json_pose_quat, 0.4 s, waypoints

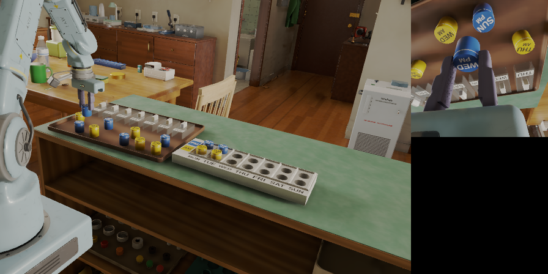R 529 260 100, 0 1 -100, 4 100 1, 29. Base. Camera -247 -546 469, 83 39 -39, 45 -89 8
{"arm": {"position": [0.529, 0.260, 0.100], "rotation": [0.002, 0.022, 1.000, 0.003], "gripper": 0.029}, "base": [0.000, 0.000, 0.000]}

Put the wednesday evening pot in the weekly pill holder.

{"arm": {"position": [0.555, 0.107, 0.102], "rotation": [0.002, 0.018, 1.000, 0.003], "gripper": 0.026}}
